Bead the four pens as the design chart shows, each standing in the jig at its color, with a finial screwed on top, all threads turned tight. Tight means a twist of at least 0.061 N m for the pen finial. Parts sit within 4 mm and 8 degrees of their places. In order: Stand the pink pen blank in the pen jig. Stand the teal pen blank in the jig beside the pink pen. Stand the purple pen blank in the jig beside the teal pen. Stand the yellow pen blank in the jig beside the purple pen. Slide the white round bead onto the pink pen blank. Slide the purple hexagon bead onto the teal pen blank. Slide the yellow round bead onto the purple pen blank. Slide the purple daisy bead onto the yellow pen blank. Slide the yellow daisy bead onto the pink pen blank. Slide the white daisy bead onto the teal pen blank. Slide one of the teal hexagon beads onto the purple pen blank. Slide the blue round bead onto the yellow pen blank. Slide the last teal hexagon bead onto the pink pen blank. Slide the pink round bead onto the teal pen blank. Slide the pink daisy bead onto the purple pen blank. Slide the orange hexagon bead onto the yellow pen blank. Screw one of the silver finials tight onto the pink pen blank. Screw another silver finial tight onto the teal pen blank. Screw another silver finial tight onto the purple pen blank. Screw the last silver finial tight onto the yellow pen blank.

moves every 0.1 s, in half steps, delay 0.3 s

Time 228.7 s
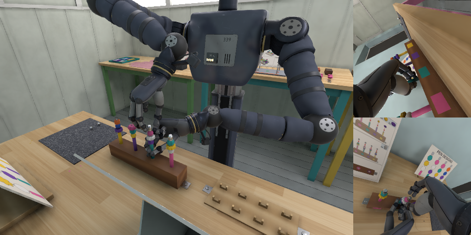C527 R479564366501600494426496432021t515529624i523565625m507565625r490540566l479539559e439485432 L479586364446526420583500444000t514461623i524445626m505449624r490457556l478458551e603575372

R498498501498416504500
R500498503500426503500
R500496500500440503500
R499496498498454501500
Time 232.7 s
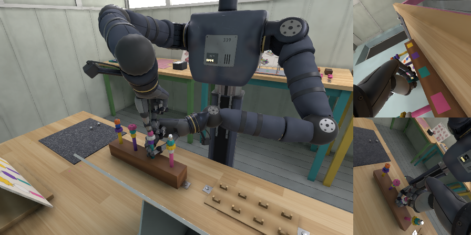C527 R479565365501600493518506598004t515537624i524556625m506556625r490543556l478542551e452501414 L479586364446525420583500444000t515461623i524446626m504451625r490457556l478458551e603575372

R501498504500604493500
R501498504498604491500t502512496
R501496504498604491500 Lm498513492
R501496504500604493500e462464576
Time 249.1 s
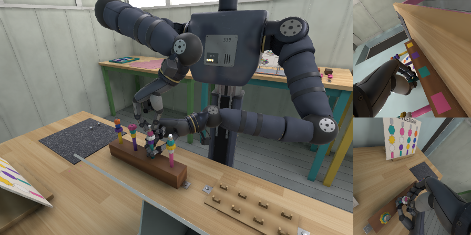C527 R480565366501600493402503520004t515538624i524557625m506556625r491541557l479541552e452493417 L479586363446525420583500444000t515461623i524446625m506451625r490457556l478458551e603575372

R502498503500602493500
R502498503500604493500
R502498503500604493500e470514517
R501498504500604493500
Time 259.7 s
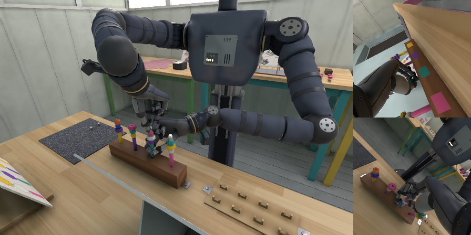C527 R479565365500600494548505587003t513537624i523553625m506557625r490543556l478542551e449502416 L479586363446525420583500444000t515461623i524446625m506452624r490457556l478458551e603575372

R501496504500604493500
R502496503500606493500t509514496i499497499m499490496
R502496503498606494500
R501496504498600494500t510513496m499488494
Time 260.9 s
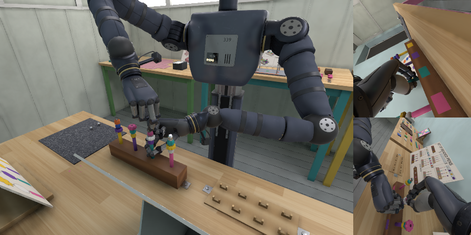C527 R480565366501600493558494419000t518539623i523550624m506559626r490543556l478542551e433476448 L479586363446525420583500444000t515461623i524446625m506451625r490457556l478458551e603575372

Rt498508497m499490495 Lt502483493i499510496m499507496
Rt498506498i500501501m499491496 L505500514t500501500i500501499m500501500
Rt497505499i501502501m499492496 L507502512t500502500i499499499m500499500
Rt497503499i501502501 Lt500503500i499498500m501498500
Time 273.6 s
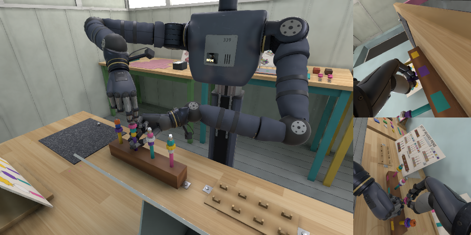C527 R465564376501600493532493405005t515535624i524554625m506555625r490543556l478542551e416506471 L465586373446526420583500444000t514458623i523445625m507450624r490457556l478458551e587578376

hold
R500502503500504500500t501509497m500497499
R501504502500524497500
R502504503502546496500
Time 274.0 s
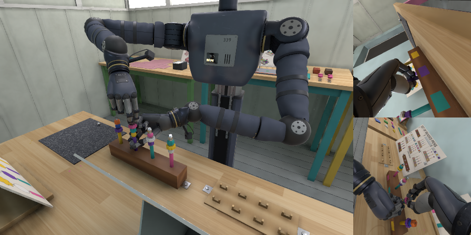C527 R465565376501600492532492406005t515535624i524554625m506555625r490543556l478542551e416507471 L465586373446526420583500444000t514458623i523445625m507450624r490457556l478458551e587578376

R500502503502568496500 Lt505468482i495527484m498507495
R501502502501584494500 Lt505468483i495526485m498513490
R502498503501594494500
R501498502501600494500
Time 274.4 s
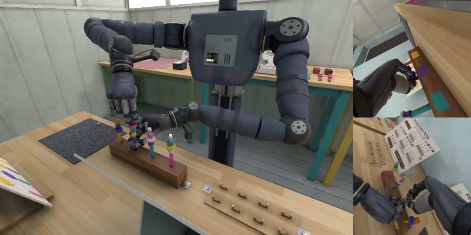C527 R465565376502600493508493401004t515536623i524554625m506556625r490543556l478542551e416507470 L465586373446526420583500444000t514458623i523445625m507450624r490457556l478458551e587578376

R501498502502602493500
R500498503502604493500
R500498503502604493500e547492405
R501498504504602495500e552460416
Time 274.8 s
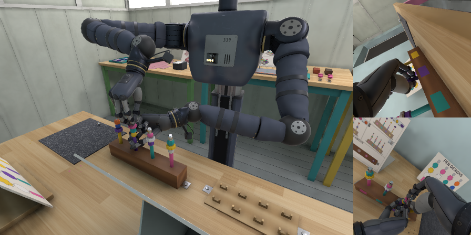C527 R465565375502600493448495415004t515536623i524553625m506556625r490543556l478542551e419507457 L465586373446526420583500444000t514458623i523445625m505451623r490457556l478458551e587578376

R501498504504602495500e561430427
R499498506504604495500e566424438
R499498506504602495500e566428451
R499498506501602494500e551460462
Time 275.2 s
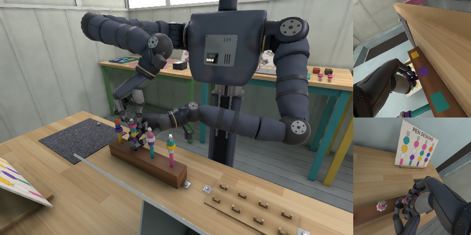C527 R465565375503600493401502486004t515536623i524553625m506556625r490543556l478542551e429503437 L465587373446526420583500444000t514458623i523445625m505451623r490457556l478458551e587578376

R500498507500602493500
R500498507501602492500
R500498507503602490500e500522490
R500498507501600492500
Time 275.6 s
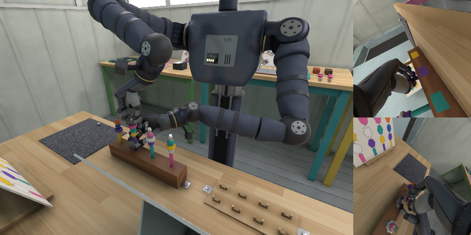C527 R464565375501600492421506561004t515535623i524553625m506555625r490543556l478542551e442490426 L465586373446526420583500444000t514458623i523445625m505451623r490457556l478458551e587578376

R502498509501600492500
R502498509501602492500
R503500508501602492500
R503498508501602492500
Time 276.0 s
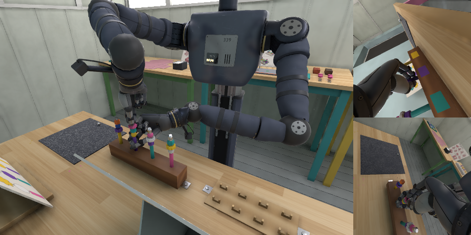C527 R464565376501600493487508599004t515535624i524553625m506555625r490543556l478542551e442494424 L465586373446526420583500444000t514458623i523445625m505451623r490457556l478458551e587578376

R503498508500602490500
R503498508498600491500
R503498508500600493500
R505498506500602493500
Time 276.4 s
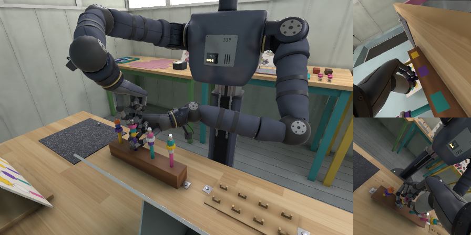C527 R464565376501600493553505585004t515535624i524553625m506555625r490543556l478542551e436499429 L465587373446526420583500444000t514458623i523445625m505451623r490457556l478458551e587578376

R505498506498602491500
R505498506498602491500 Lt504469483i495526485
R504498505500602493500e478474581
R504498505500602493500
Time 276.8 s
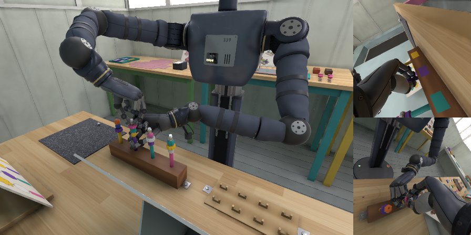C527 R465565376501600494599500513004t515535624i524552625m506555625r490543556l478542551e425499444 L465587373446526420583500444000t514458623i523445625m505451623r490457556l478458551e587578376

R504498505498590494500e498458554
R504498505496570495500
R504496505496542495500i499497499m500494498
R504496505499516498500
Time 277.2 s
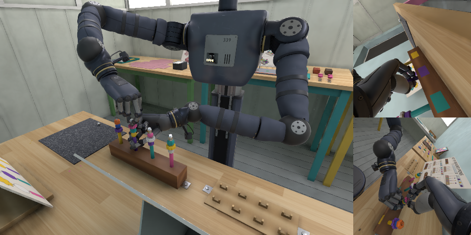C527 R465566376501600494580496440004t515535623i524553625m506556625r490543556l478542551e420494461 L465587373446526420583500444000t514458623i523445625m505451623r490457556l478458551e587578376

R504498505
R504498505498500501500
hold
Rt501507499m500495498
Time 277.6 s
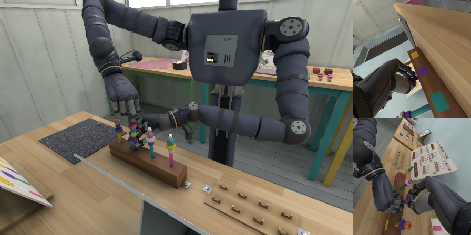C527 R465565376502600493561493421004t515535623i524553625m506556626r490543556l478542551e422486465 L465587373446526420583500444000t514458623i523446625m505451623r490457556l478458551e587578376

R501496504500496500500t500503499i500499499m500498499
R498492507500490500500t500499500i500501500m500501500
R496492505500474503500t500498500i500502500m500502500
R500494503498456504500t500497500i499502500m500502500
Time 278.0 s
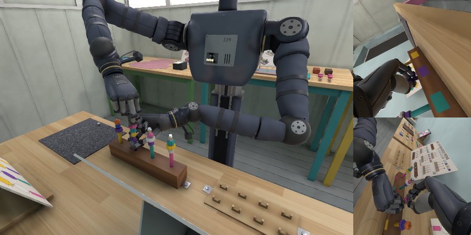C527 R465565376502600492561493421005t515535624i524553625m506556626r490543556l478542551e422486465 L465587373446526420583500444000t514458623i523445625m505451623r490457556l478458551e587578376

R500496503499434506500t500496500i499502499m500503499
R501496502498412507500t500495500i500508499m500507499r500498502l500499501
R504498502498400507500t500497500i500508499m500507499r500499504l501498505
R504498502498398507500m500504500l500499503
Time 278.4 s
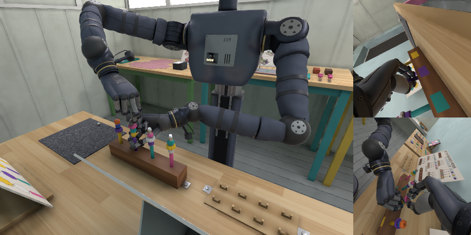C527 R464565376502600493579494439011t515533624i524558626m506559626r490543556l478542551e420493464 L465587373446526420583500444000t514458623i523446625m505451623r490457556l478458551e587578376

R504498502499400508500i500502500r500499506l501498503
R504498502499400508500m500499500l500499504
R504498502499398508500t500499501i500499501r500499505
R504498502500398510500r500500502e551492425
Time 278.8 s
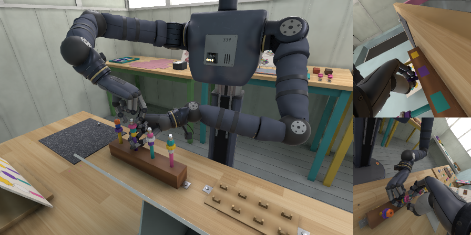C527 R464565376502600492599499510022t515529624i524566625m506566625r490541560l478540555e422501451 L465587373446526420583500444000t514458623i523446625m505451623r490457556l478458551e587578376

R505498504498398511500r500500502l501500502
R504496502497398510500
R502498503498400511500e542480459
R504498505498400511500e544460465
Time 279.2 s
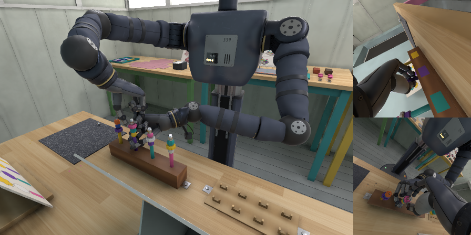C527 R465565375503600492564504577022t515528624i524565626m506565625r490540565l478539558e431502434 L465587373446526420583500444000t514458623i523446625m505451623r490457556l478458551e587578376

R504496505497398510500
R504496505497398510500e530450490
R504498505497400510500
R504496505499400508500e509464508
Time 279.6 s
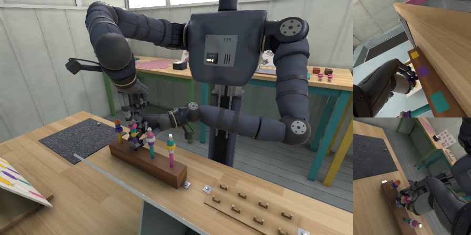C527 R465565375503600493501507600022t515528625i524565626m506565625r490540566l479539560e441497424 L465587373446526420583500444000t514458623i523446625m505451623r490457556l478458551e587578376

R502498506499400508500
R502496506497400510500
R502496506498400507500
R502498506498400507500
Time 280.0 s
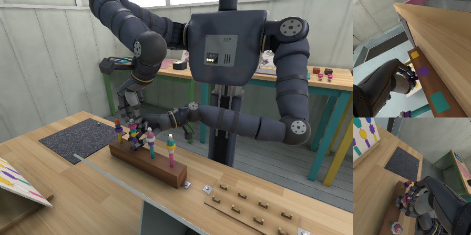C527 R465565376502600493423506564022t515528625i524565626m506565625r490540566l479539560e444488424 L465587373446526420583500444000t514458623i523446625m505451623r490457556l478458551e587578376

R502498506498400507500
R501496504498400507500
R499498506496400508500
R501498504496400508500
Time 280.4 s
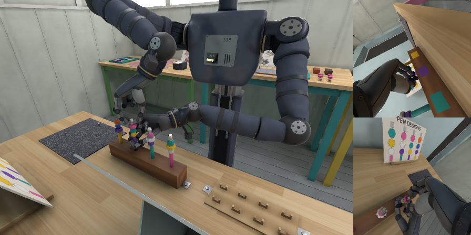C527 R465565376502600493400502491022t515528625i524565626m506565625r490540566l479539560e439484432 L465587373446526420583500444000t514458623i523446625m505451623r490457556l478458551e587578376

R502498506498400507500
R501496504498402507500e449536595
R498496504498408507500
R498498504496416505500
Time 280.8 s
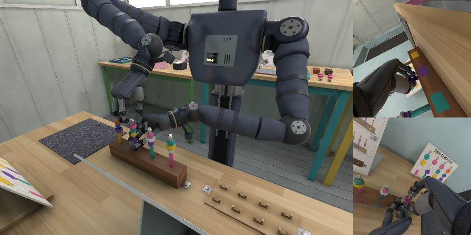C527 R465565376502600493435496424022t515528625i524565626m506565625r490540566l479539560e428485448 L465587373446526420583500444000t514458623i523446625m505451623r490457556l478458551e587578376

R500498503498424504500
R498498501498434504500e490516527
R498496501497444502500e490526517
R500496503498466501500 Lt504470484i495527484m499513491
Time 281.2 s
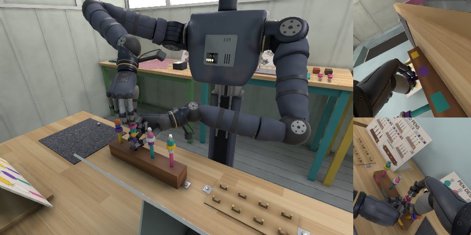C527 R465565377501600493492493401022t515528625i524565626m506565625r490540566l479539560e420490465 L465587373446526420583500444000t514458623i523446625m505451623r490457556l478458551e587578376

hold
hold
Lt504469484i495526485m498512492
R502498503t500505500i500494500m500496500
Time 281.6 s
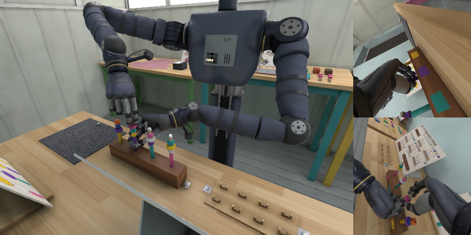C527 R464565376502600493532493406022t515528625i524565626m506565625r490540566l479539560e419493469 L465586373446526420583500444000t514458623i523446624m506451623r490457556l478458551e587578376

R501498502500504500500t500506500m500495500
R501498502497508500500t500506500i500493500m500495500
Rt500505500i500493500m500495500
R502498503500502500500t500505500m500495500
Rt500505500i500499499m500495500
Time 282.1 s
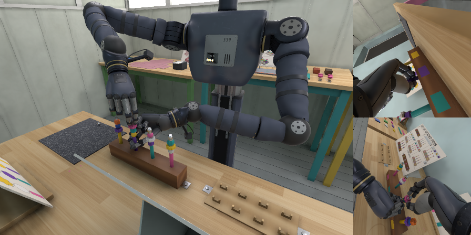C527 R464565376502600493531493405014t515532625i524561626m506562625r490540566l479539560e419493469 L465586373446526420583500444000t515458623i523446624m507451623r490457556l478458551e587578376

Rt500500499m500495500
Rt501505498i499494498m500499499
R504498505500504500500t501510497i498490498m500498498r500500498l500500498
R504498505502524499500t501512497m500497498r500500497
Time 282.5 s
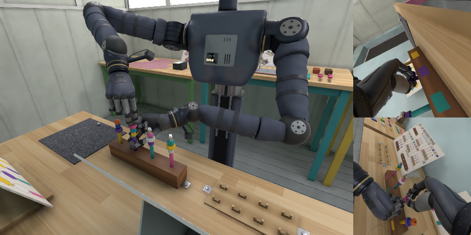C527 R464565376502600492529492404007t515536625i525557627m506557625r490540566l479539560e419493469 L465586373446526420583500444000t515458623i523446624m507451623r490457556l478458551e587578376

R504498505500548497500r500500497l501500497
R504498505500570497500m500496498r500500497e494534479
R504498505501588494500t503512496i498492497m499495497r500500497l501501497e496540461
R502498503501598492500t504514496i498491497m499494497r500500497
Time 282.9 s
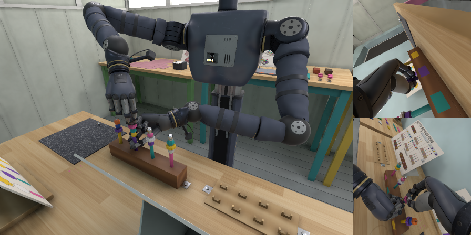C527 R464565376502600493521493402004t514537625i525556627m506556625r490540565l479539558e419493469 L465586373446526420583500444000t515458623i523446624m507451623r490457556l478458551e587578376

R504498502502602493500t504514495i497490496r500500497l500500498
R504498502501604494500r500500497l500500498
R504498502501604494500l500500498e549480401
R502498503502604493500
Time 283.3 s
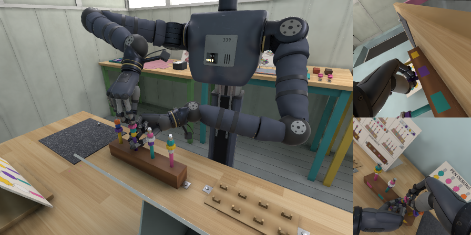C527 R465565376502600493468494405003t513538625i525556626m506556625r490540562l479540555e419498460 L465586373446526420583500444000t515458623i523446624m507451623r490457556l478458551e587578376

R502496503502604493500r500501498l500501498e552496419
R502498503504604492500e557472433
R502498503504604492500e564452442
R502496503504604492500m500497499r499501499l500501499e554466455
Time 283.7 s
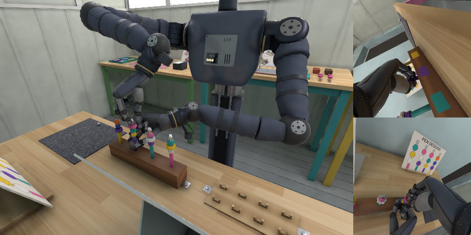C527 R465565376502600492406499465003t513537624i524555626m505554624r490540558l479540553e429496439 L465586373446526420583500444000t515458623i523446624m507451623r490457556l478458551e587578376

R501496502502604493500e541486465
R501496502501604492500
R501496504501604492500t505514495r500502500
R501496504501602492500e497522492
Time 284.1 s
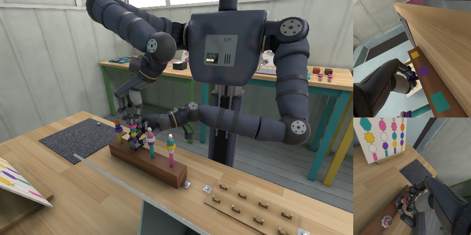C527 R465565375502600493410504543003t513537624i524555626m505554624r490541557l478541551e441489427 L465586373446526420583500444000t515458623i523446624m507451623r490457556l478458551e587578376

R500498503501602492500
R501498504501604492500
R501496504500602493500 Li494527485m498513491
R501496504500602493500
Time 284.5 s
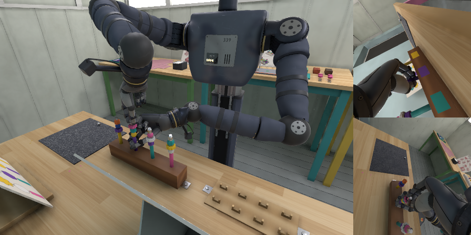C527 R465565375502600493468507595003t513537624i524555626m505554625r490543556l478542551e444493423 L465586373446526420583500444000t515458623i523446624m507451623r490457556l478458551e587578376

R501496504501604492500
R499496506501602492500
R499496506500602493500
R502496506500604493500
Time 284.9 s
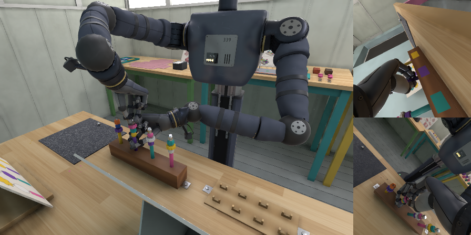C527 R465565375502600493546505589003t514537624i524555626m505554625r490543556l478542550e437497428 L465586373446526420583500444000t514458623i523446625m506451623r490457556l478458551e587578376

R502496506500604493500
R502496506500602493500e466480588
R502496506500602493500
R502496506498604494500
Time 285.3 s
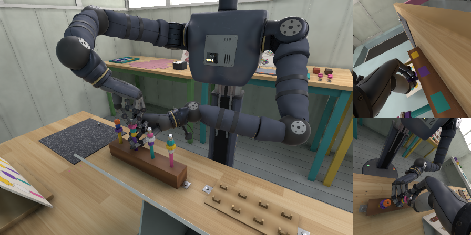C527 R464565375502600493596500529003t514538624i524556626m505554625r490543556l478542550e427499442 L465586373446526420583500444000t514458623i523446625m506452623r490457556l478458551e587578376

R502496506498602494500
R502496506498588494500e516434535
R504496505499570496500e530426510
R504496505500542497500
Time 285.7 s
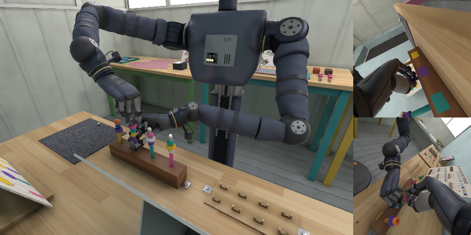C527 R464565375502600493588495452003t514538624i525556626m505554625r490543556l478542550e421493460 L465586373446526420583500444000t514458623i523446625m506452623r490457556l478458551e587578376

R502496503500516500500
Rt505513496i497488496r500500499
hold
hold
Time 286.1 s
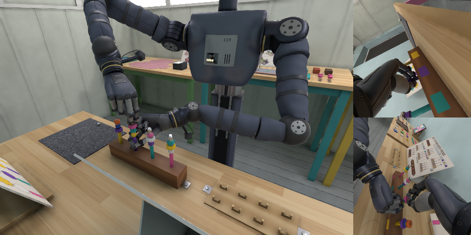C527 R464565376502600493553493416003t514538624i525556626m505554625r490543556l478542550e426479464 L465586373446526420583500444000t514458623i523446625m506452623r490457556l478458551e587578376

hold
R502496503498494501500t503509497i498493497m500498498
R502496503498486501500t501502500i499498500m500499500
R502496503500468503500t500499500i500501500m500501500
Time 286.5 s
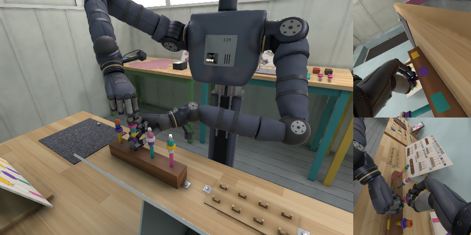C527 R464565376502600493550493414003t514538624i525556627m505554625r490543556l478542550e427477463 L465586373446526420583500444000t514458623i523446625m506452623r490457556l478458551e587578376

R502496503500448503500t500498500i500502500m500503501
R501498504499426506500t500497499i500504500m500504500
R501498504498410507500t500496499i500506499m500506500r500500501l500500501
R504498502498402507500t500494500i500509498m500510500r500499504l501497503
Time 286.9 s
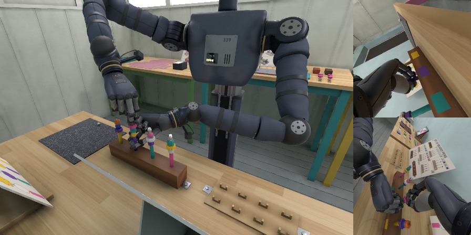C527 R464565376501600492561493421005t514536625i525557627m505555625r490543556l478542550e423485465 L465586373446526420583500444000t514458623i523446625m506452623r490457556l478458551e587578376

R504498502498398507500i499506498m501508500r500497505l500499504
R504498502499396508500i499502499m501503500r500498506l501498504
R504498502499396508500t501499500i499499500r500500504l500500505
R506498501499396508500r500500504e549498411
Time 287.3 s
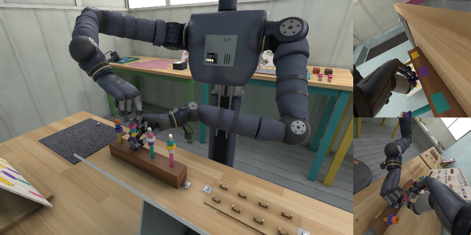C527 R464565375502600492596496474016t514531624i525563626m505562625r490542557l478541552e420499457 L465586373446526420583500444000t514458623i523446625m506452623r490457556l478458551e587578376

R505498504498396511500r500500502l500500503
R505498504498396511500r500500502
R504498502498396511500
R502498503498396511500r500500501l500500501
